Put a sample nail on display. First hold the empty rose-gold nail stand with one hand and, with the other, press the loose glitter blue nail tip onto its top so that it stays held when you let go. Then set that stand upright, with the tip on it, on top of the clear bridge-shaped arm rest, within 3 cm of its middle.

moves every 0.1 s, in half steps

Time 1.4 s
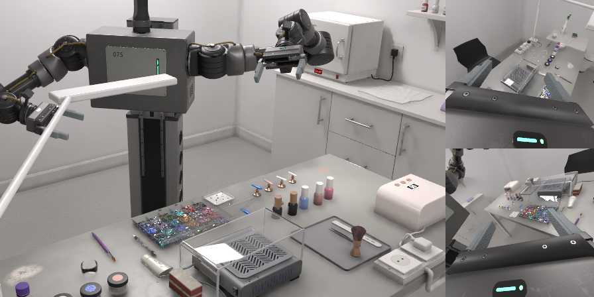C523 R390642632597521489486517402110e292653688 L538596617475536410408519534110e585597727

hold
R500496500 L500496500
R500488500e500488500 L500488500e500488500
R500476500e500476500 L500476500e500476500
R500466500e500464500 L500466500e499462502
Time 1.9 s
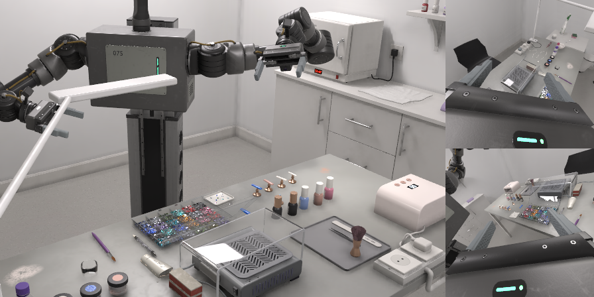C523 R390640632597521489486517402110e292651688 L538595617475536410408519534110e585595726

R500456500e500458500 L499456502e501458498
R500446500e499450497 L499446502e500454496
R500442500e499448497 L500442500e501454492
R499448502e500452500 L500448500e500452496
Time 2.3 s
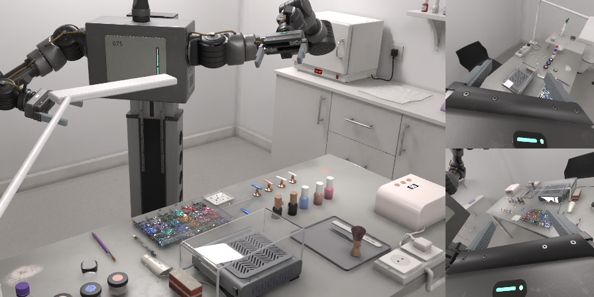C523 R390629632597521489486516402110e292642688 L538584617475536410408519534110e585586726

R500450500e500452500 L500450500e501452498
R500452500e500452500 L500452500e500450500
R500452500e500452500 L500450500e500450500
R499454502e500454500 L500452500e500452500
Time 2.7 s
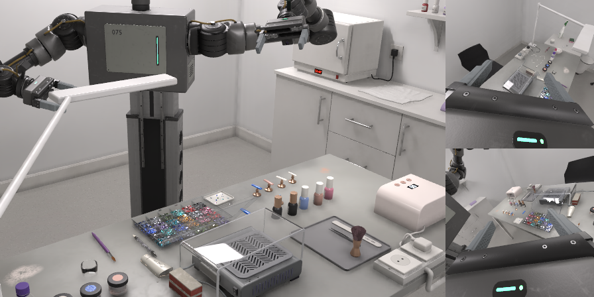C523 R390620632597521489486516402110e292632688 L538574617475536410408519534110e585576725

R500456500e500456500 L500456500e499454502
R500454500e500456500 L500456500e500456500
R500454500e500454500 L500454500e500456500
R500454500e500454500 L500454500e500454500
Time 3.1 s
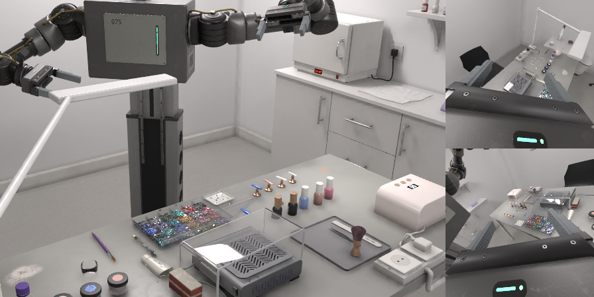C523 R390611632597521489486517402110e292623688 L538565617475536410408519534110e585567725

R500456500e499454502 L500456500e500454500
R500454500e500454500 L499454502e500454500
R500454500e500454500 L497452501e500454500
R500456500e500456500 L500456500e499454502
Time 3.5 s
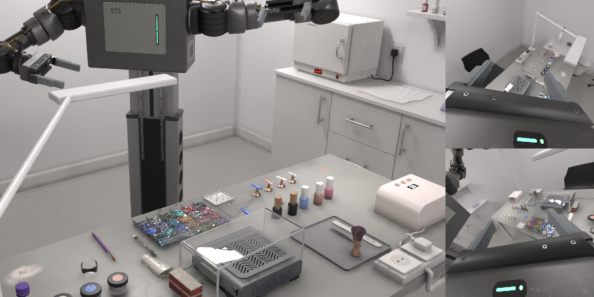C523 R390602632597521489486517402110e292614688 L538556617475536410408519534110e585558725

R499458502e499458502 L500460500e499456502
R500458500e499458502 L500460500e499458502
R500464500e501460503 L500462500e500458504
R500474500e502466505 L500472500e499462506
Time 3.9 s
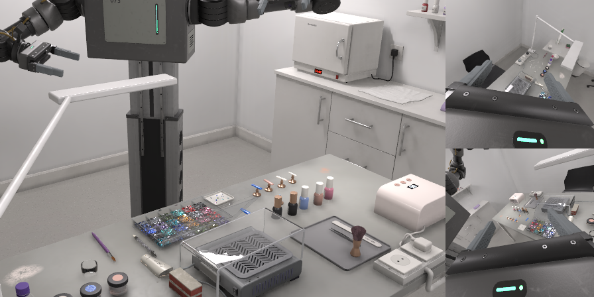C523 R390594632597521489486516402110e292606688 L538549617475536410408519534110e585550726

R500486500 L500484500e501478507
hold
hold
hold
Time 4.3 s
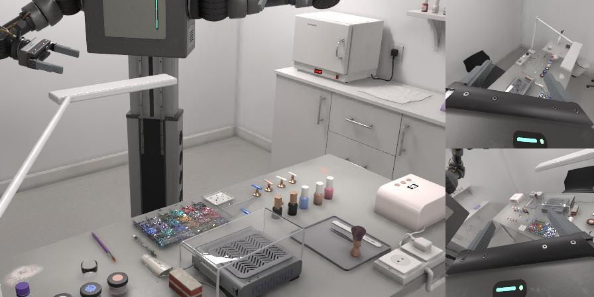C523 R391592632597521489486517402110e292603688 L538546617475536410408519534110e585547727

hold
R499498502
L499504502500500500460
L504524500504498500460
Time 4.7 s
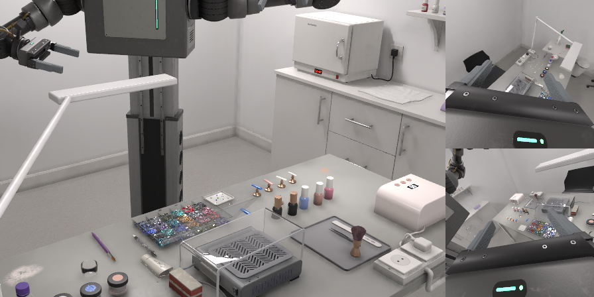C523 R390592632597521489486516402110e292603688 L538546617475536410408519534110e585547727

L512550499510496502460
L519580497516492503460
L523600497519490502460
L525612498519490502466
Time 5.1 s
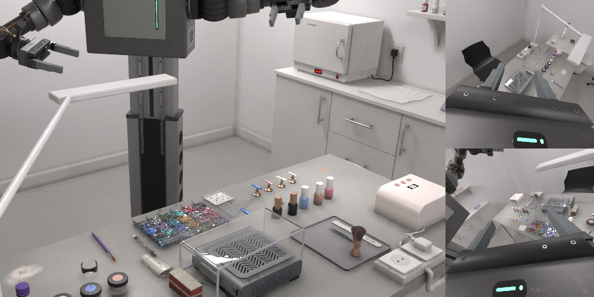C523 R390592632597521489486517402110e292603688 L541560616478544413406515531053e585546729

L525614498519492502500
L523616502519492502500
L523618504517490501500
L520616505514490502500
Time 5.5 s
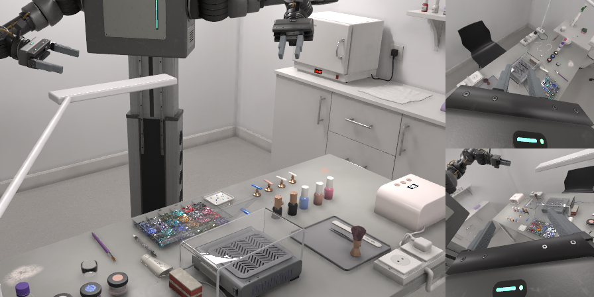C523 R390592632597521489486517402110e292603688 L546583616482554418404510527034e585546729

L516616507514490502500
L513614510514490502500e503516479
L510616513514490502500
L505616513512488503500
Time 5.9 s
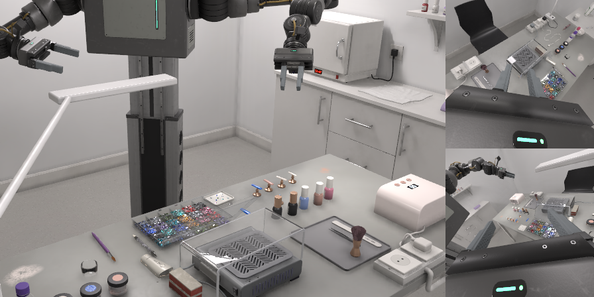C523 R390592632597521489486516402110e292603688 L548606618487562422403506521034e585549726

L502616516512486503500
L496614518510484502500
L491612520510484502500
L486614522508482501500
